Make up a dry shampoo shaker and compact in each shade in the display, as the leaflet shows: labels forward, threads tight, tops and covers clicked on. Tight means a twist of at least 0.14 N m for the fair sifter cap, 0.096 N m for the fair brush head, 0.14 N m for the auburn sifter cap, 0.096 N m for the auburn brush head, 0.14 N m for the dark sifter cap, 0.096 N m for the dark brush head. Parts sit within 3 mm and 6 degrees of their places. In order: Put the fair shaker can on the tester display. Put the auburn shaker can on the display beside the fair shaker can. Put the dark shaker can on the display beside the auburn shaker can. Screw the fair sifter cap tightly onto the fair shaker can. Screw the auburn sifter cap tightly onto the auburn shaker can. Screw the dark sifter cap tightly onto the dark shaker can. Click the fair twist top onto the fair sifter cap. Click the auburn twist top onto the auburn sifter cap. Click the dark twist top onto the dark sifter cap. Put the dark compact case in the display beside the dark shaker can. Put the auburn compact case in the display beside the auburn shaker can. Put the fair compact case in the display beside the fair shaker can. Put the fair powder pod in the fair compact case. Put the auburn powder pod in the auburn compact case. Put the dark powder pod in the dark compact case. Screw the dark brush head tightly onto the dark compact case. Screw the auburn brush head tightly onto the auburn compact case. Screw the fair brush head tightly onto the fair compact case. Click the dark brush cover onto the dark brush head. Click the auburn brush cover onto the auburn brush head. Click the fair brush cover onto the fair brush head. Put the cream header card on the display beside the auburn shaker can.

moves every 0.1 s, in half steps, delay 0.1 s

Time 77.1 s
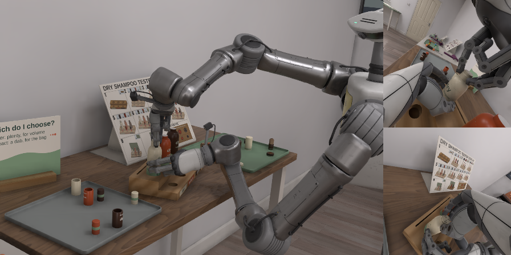C516 R484616627500600499498501600018t516533634i526569635m506567634r489547560e551547659 L485635627417537541544500590038t514477634i526423635m507422635r489454560e565654558

R503498503t499517494 Lt498483496
Rt498517494 Lt498483496
Rt499511497i499493498m500496499 Lt499475493i498512497m500511497
Rt500502500i500499500m500499500 Lt502461486i497519494m499518494r500500501
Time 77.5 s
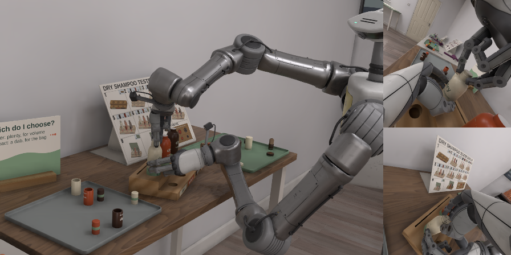C516 R484616627500600500499500600018t516533634i526569635m506566634r489547560e551548658 L485635627417537541544500590038t514477634i526423635m507422635r489454560e565655558

Rt500499500i500501500m500501500 Lt502458484i497521493m499519493
Lt502457484i498522494m499520493r500499500
Ri500501500m500501500 Lt502457484r500500499
Rt500499500i500501500m500501500 Lt502457483
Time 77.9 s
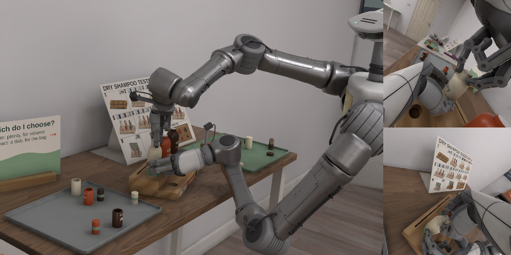C516 R484616627500600500499500600022t515531634i526571635m506568634r489547560e551548658 L485635627417537541544500590036t514476634i526424635m507423635r489453561e565655558

Rt499496500i500504500m500504500 Lt502460485i497520494m499518494
Rt499493500i499506499m500507500r500498504 Lt501463487i497518495m499517495
R502498502500490500500i499505500m500507501r500499505 Lt501465488i498517495m499516495
R503498503500466500500i500502500m501504501r500499506 Lt500467489m500515495
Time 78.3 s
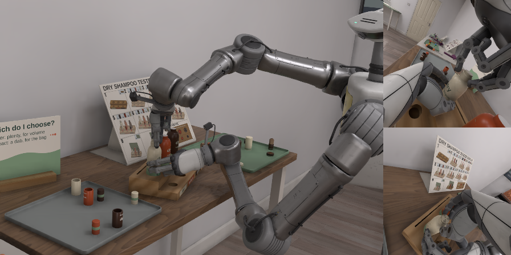C516 R484616627500600500498500600032t515527634i525576635m506573634r489546562e551548658 L485635626417537541544500590036t514476634i525424636m507423635r489454560e565655558

R503498503500442500500m501502501r500499506 Lt500468490i499516495
R503498503500422502500r500499505 Lt500469490m500514495
R503498503498410502500r500498504e516474585 Lt500469491i498515496m499514496
R503498503498404500500 Lt500469490
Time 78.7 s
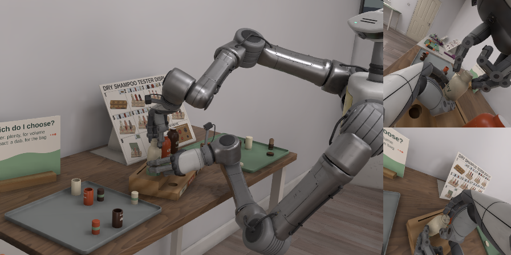C516 R484616628500600500455500589036t514525634i526577635m507576635r489544569e552544668 L485635627417537541544499590037t514476634i526424635m508423635r489454560e565655558

R503496503498402500500 Lt500467489i498516495m499515495
R502498502498402500500e526500596 Lt500467489
R502498502498402502500 Lt500466489i498517495m499516495
R502498502498402502500e528512586 Lt501464488i497518495m499517494
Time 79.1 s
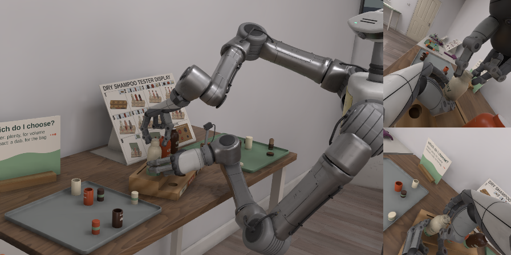C516 R484616628501600501408500539036t514525634i526577635m507576635r489543571e557541687 L485635627417537541544500590037t514476634i526424635m507423635r489454560e565655558

R502498502496402501500 Lt501464487
R502500502496404499500 Lt501464487
R500498502498406500500e518506539 Lt501463487i498519495
R500496500498414502500 Lt501463487
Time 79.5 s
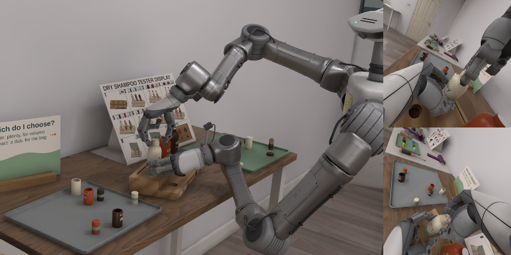C516 R484617628501600501405501470036t514525634i526577635m507576635r489543571e562543702 L485635627417537541544500590037t514476634i525423635m507423635r489454560e565654558

R498496498496420501500 Lt501463487
R498498498496422499500e492546508 Lt501464487
R498496498498422500500e482594508 Lt501464488i498518495
R500498500498420500500e475610494 Lt500465488
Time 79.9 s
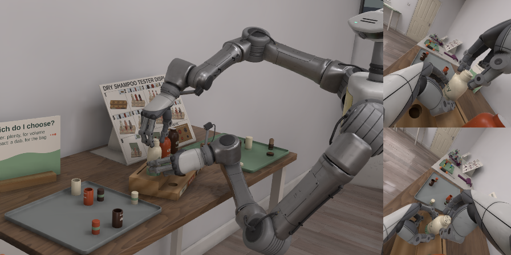C516 R484616628500600501437500422036t514525634i526577635m507576635r489543571e563545705 L485635627417537541544500590036t514476634i525423635m507423635r489454560e565654558

R502500500498414498500 Lt500465488m500516495
R503498497498412498500 Lt500466488
R503498495498420498500 Lt500466489
R505500495498440498500 Lt500466489i498517495
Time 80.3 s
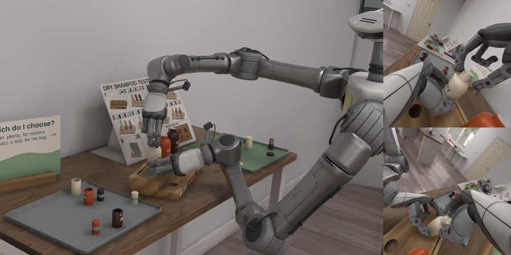C516 R483616628499600500493500400036t514525634i526577635m507576635r489543571e558563701 L485635627417538541544500590037t514476634i525423635m508423635r489454560e565654558

R505500497500468498500 Lt500466489
Lt500466489m499515495
Lt500466489
Lt500466489
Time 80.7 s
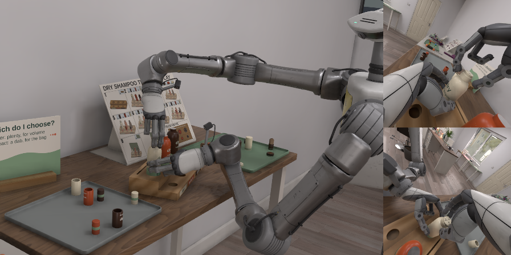C516 R484616628500600499513499401036t514525634i526577635m507576635r489543571e554566692 L485635627417537541544500590037t514476634i525423635m507423635r489454560e565654558

Rt500502500i500498500m500497500 Lt500466489m499516495
R498498500t501505500i500495500m500494500 Lt500466489
R496498499t501508500i500492500m500491500 Lt500466489
Rt502510501i500490500m500495500 Lt500466489
R500498498i500496500m500495500 Lt500466489
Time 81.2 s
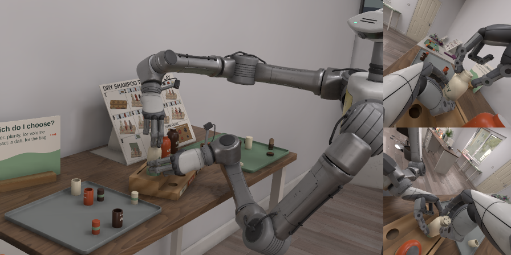C516 R483616628500600500513500401026t515529634i526572635m507571635r489543571e554566691 L485635627417537541544500590037t514476634i525423635m507423635r489454560e565654558

Rt500501500m500498500 Lt500466489
R502498500t501512496i498494498m499492497r500501498 Lt500466489
Rt502524491i498488496m499488494r500500497 Lt500466489
Rt503530488i498485495m499485493r500500497 Lt500466489
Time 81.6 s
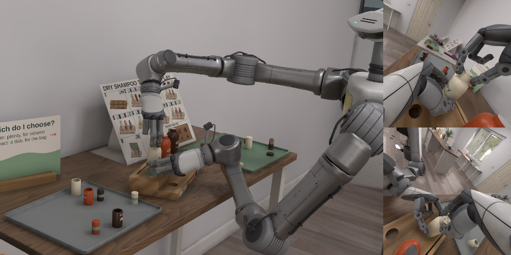C516 R483616628500600500513500401021t515531635i526569635m507568636r489543571e554566690 L485635627417537541544500590037t514476634i525423635m507423635r489454560e565654558

Rt503528489r500500497 Lt499466489
R504498499500510500500t503529488i497484494m499484493r500500497 Lt499466489
R504498501500536500500t503529488r500500497e514490538 Lt499466489
R504496501500564500500t503529488r500501497 Lt499466489
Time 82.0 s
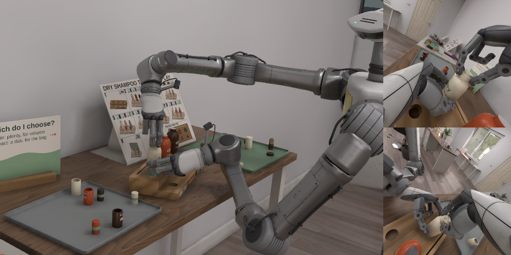C516 R483617628501600500508500400017t516534634i526568635m506567635r489543566e554566691 L485635627417537541544499590037t514476634i525423635m507423635r489454560e565655558

R503496503500586502500t503529489i497484495r500501497 Lt499466489
R504496501500596502500t502529489r500501497e535434557 Lt499466489
R504498501500594502500t502529488m501485494r500501497e528410529 Lt499466489
R504498499500586502500t502529488 Lt499466489
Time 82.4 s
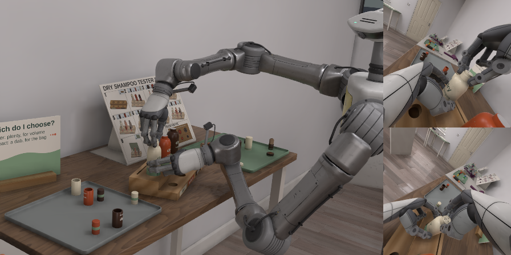C516 R483616628501600501449501414017t516533634i526567635m505566635r489545562e560557705 L485635627417537541544500590037t514476634i525423635m507423635r489454560e565654558

R504498499498582502500t502529488r500501499e512436492 Lt499466489
R506498499498582502500t502529488m499484493r500501499 Lt499466489
R506498501500584502500t502529488 Lt499466489
R504498499502594500500t502529488e482498463 Lt499466489
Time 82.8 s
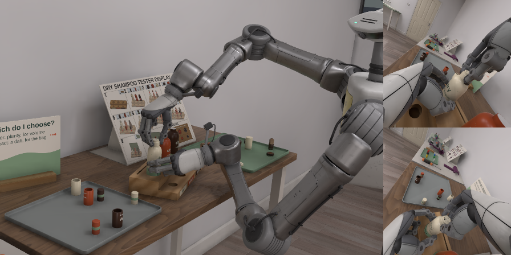C516 R483616628501600499409500458018t516534634i526568635m507567636r489546560e564543705 L485635627417537541544500590037t514476634i525424635m507423635r489454560e565655558

R502498498502602500500t502529488e474492441 Lt499466489i499516496
R503498497502608500500t502528488 Lt499466489
R505498497502608500500t502528488e465492406 Lt499466489
R505498497502608498500t502529489 Lt499466489m499515495
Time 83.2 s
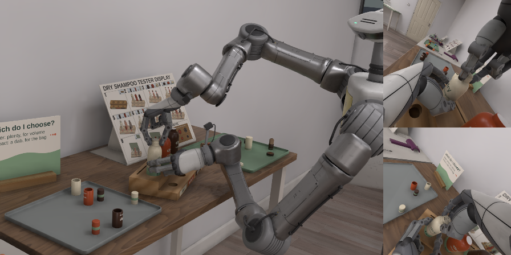C516 R484617628500600498404501529017t516534634i526568635m506567636r489546560e560542695 L485635627417537541544500590037t514476634i526424635m507423635r489454560e565655558

R505498497504608499500t501529489 Lt499467489
R505498497504610499500t501528489e472516385 Lt499467489i498515496
R505498497504610499500t501529489 Lt499467489
R505498497502608498500t501529489 Lt499468490
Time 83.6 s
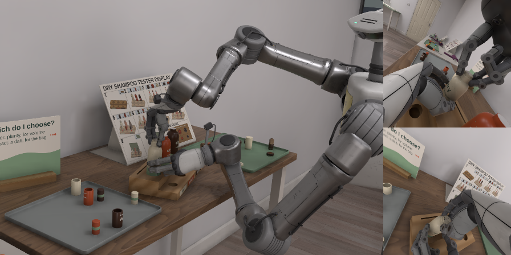C516 R484617628499600498452501588018t516533634i526568635m506567636r489546560e554542675 L485635627417537541544500590037t514476634i526424635m507423635r489454560e565655558

R505498497503604497500t501529489e489538385 Lt499468490
R507500497503588497500t501530488e497526387 Lt499467489
R507498497502568498500t501529488m500487494e503518402 Lt499468490
R506496499502544500500t501529488 Lt499467489i497516496
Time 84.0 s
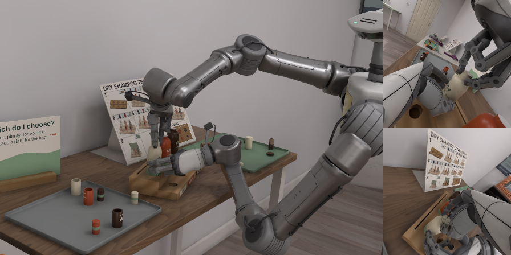C516 R484617627500600499517501598017t516533634i526568635m506565635r489546560e551548653 L485635626417537541544500590036t514476634i527423635m507423635r489454560e565655557

R504496501500524500500t501529489 Lt499465488i497517495m499516494
Rt501529489i496482494 Lt499465488
Rt501529488 Lt499465488i498518495m499517494
R504496501502502500500t501529489m499489495 Lt499464487i498519494
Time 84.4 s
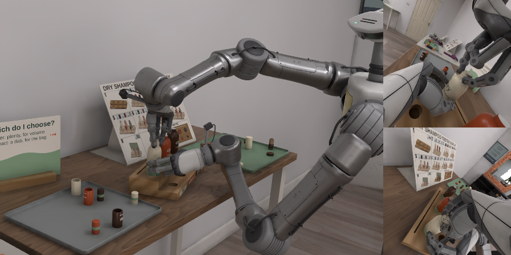C516 R484617627500600499532501595017t516533634i527568636m507564635r489546560e552550646 L485635627417537541544500590036t514476634i526423636m507423635r489454560e565655557

Rt501528489i496483493 Lt499464487
Rt501527490 Lt499464488
Rt501527490i497484494m499490495 Lt499465488
Rt501528489i497483494m499489495 Lt499464488
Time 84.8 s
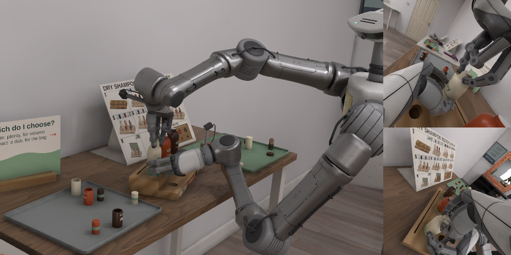C516 R484617627500600500532500595017t516533634i526568635m507564635r489546560e552550645 L485635626417537541544499590036t514475634i526423635m507423635r489454560e565655557

R505496503t501529489 Lt499465488i497518495
R505496505t501529489 Lt499465488
Rt501529488i496482493 Lt499466488i498518495
Rt501529488 Lt499466488
Rt501529489 Lt499466488
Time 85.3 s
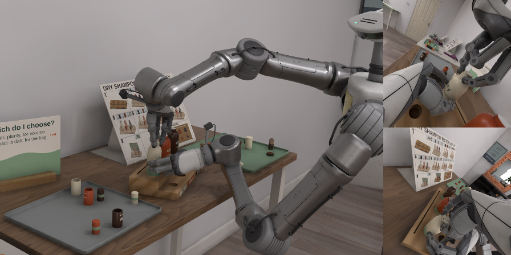C516 R484617627500600500532500595016t516534634i527568636m506564635r489546560e552550646 L485635627417537541544500590036t514476634i526423635m507423635r489454560e565655557

Rt501529489i495482493 Lt499466488
R503496503500502500500t500515495i497491497m500494497 Lt499466488
Rt500500499i501500500m500500501 Lt499466488
Rt500499500i501500500m500501500 Lt499465488
Ri500501500 Lt499465488
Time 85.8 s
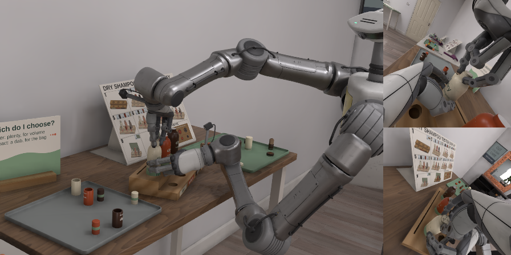C516 R484617627500600500533500595018t516533634i528569636m506564635r489546560e552550646 L485635627417537541544500590036t514476634i527423635m507423635r489454560e565655557

Rm500501499 Lt499465488
Rt500501500i500501500m500502500 Lt499465488
R504498501t500497500i500505500m500505500r500500501 Lt499465488
Rt499492499i499508499m500510500r500498505 Lt499465489m500516495
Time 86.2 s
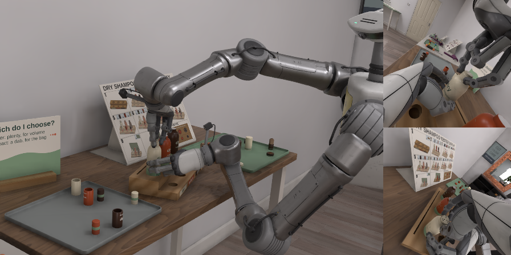C516 R484616628500600500533500594022t515530634i528570636m506566635r489546560e552550646 L485635627417537541544500590036t514476634i527423635m507423635r489454560e565655558

R504498501500488500500t499491500i498506500m500509500r500499506 Lt499465489
R504498501500466500500t499496500r500499506 Lt499465489
R503498503500444500500t500500501i499500500r500499506e504460546 Lt499466489i497517495
R503498503500428500500m501501500r500499505 Lt499466489m499515495
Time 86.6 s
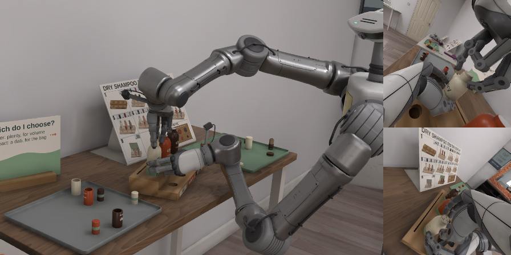C516 R484616627500600500518500598038t514523634i526577636m506576635r489545567e552548648 L485635626417537541544499590036t514476634i527424635m508423635r489454560e565655558

R503498503498420500500 Lt499467489
R503498505498416500500t500501500 Lt499467489
R503498505498422502500e513468572 Lt499466489
R502498502498434502500 Lt499466489
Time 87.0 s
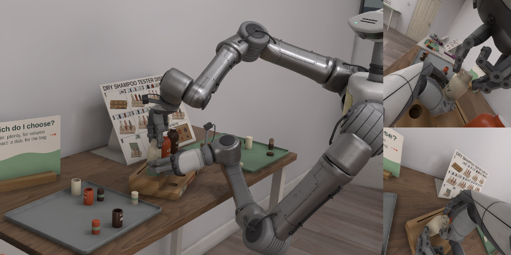C516 R484617628501600500461500592036t514524634i526577635m507577635r489544571e554538662 L485635627417537541544499590037t514476634i526424635m508423635r489454560e565655558

R502498500498454502500 Lt499465488m499516495
R502498500498478500500 Lt499465488
Lt499466488
R502498500500500500500 Lt499466489
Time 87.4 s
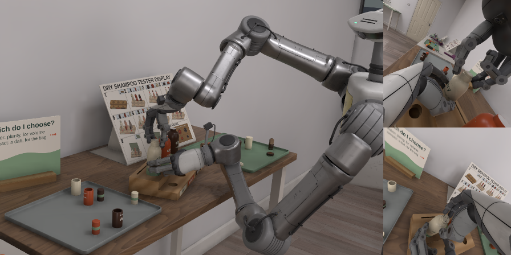C516 R484616628501600500437501578036t514524634i526577635m507577635r489544571e556534672 L485635627417537541544500590036t514476634i526424635m507423635r489454560e565655558

R502498500 Lt499466489
Lt499465488
Lt499466489
R500500500 Lt499466489
R498500500 Lt499466489
Lt499466489
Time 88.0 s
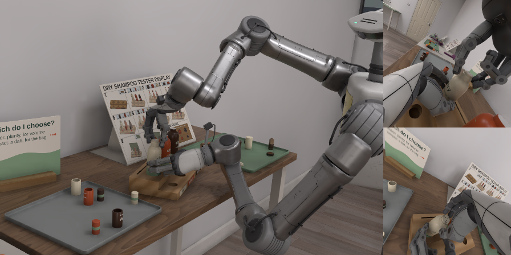C516 R484617628500600500437500578036t514524634i526577635m507577635r489544571e556534672 L485635627417537541544500590036t514476634i526423635m507423635r489454560e565655558

Lt499466489
Lt499466489
Rt500503500i500498500m500498500 Lt499466489
R502498502t501506500i500495500m500495500 Lt499466489
R499498504t501509500i500492500m500492500 Lt499466489
Ri500490500m500490500 Lt499466489
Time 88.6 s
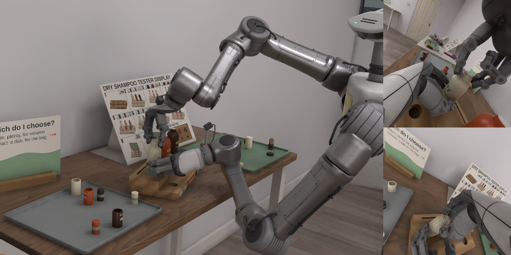C516 R483617628500600500437500578029t515528634i526573635m507573635r489544571e556535671 L485635627417537541544500590036t514476634i526423635m507423635r489454560e565655558

Rt500501500i500495500m500495500 Lt499466489
Rt500501500i499499500 Lt499466489
Rt501514496i499496498m499497498r500500499 Lt499466489
Rt503526492i498490497m499491496r500500497 Lt499466489
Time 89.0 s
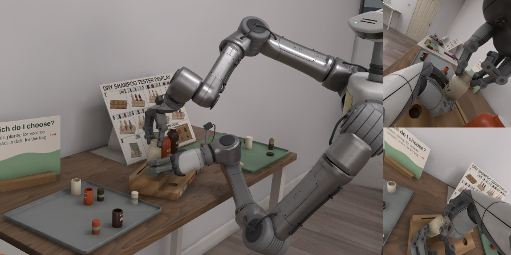C516 R483617628500600500437500578022t515530635i526568636m507567635r489544571e556535672 L485635627417537541544500590036t514476634i526423635m507423635r489454560e565655558

Rt504533487i498485495m499487494 Lt499466489
Rt503530488r500500497 Lt499466489
R502496500500506500500t503530488i497483494m499486494r500500497 Lt499466489
R504496499500536500500t502526490i497484495m500488495r500500497 Lt499466489
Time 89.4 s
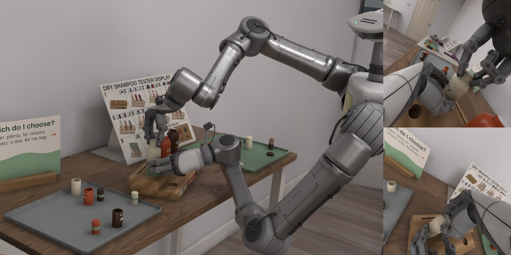C516 R483617628500600500438500578017t516534634i526569636m506566635r489544567e556535672 L484635627417537541544500590036t514476634i526423635m507423635r489454560e565655558

R505496497500568500500t501521493i498487496m500491497r500500497e486524433 Lt499466489
R505496495500580500500t502522492i498486495r500501497 Lt499466489
R506496493500576500500t502525491i497484495m500491496r500501497 Lt499466489
R507498497502554500500t502528489i496483494m500489495r500501497 Lt499466489
